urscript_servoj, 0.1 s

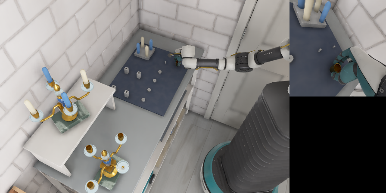R joints 21 28 62 -11 -77 79, 451 -569 41, 0 0 -100, 7 -100 0, 23, tips 15 26 124, 24 64 126, 7 64 126, -10 40 66, -22 40 59. Torso joints 458. Base. Camera 775 549 1272, -5 -57 -82, -99 10 -1
servoj([0.3747, 0.4819, 1.0791, -0.1918, -1.3387, 1.3737])
rq_move(193)
set_thumb([0.015, 0.026, 0.124])
set_index([0.024, 0.064, 0.126])
set_middle([0.007, 0.064, 0.126])
set_ring([-0.010, 0.040, 0.066])
set_little([-0.022, 0.040, 0.059])
set_torso([0.458])
set_base([0.000, 0.000, 0.0000])

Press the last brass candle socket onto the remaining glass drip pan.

servoj([0.3736, 0.4837, 1.0867, -0.1894, -1.3452, 1.3720])
rq_move(236)
set_thumb([0.016, 0.036, 0.123])
set_index([0.023, 0.057, 0.124])
set_middle([0.006, 0.061, 0.124])
set_ring([-0.010, 0.040, 0.063])
set_little([-0.021, 0.040, 0.057])
set_base([0.000, 0.000, -0.0006])
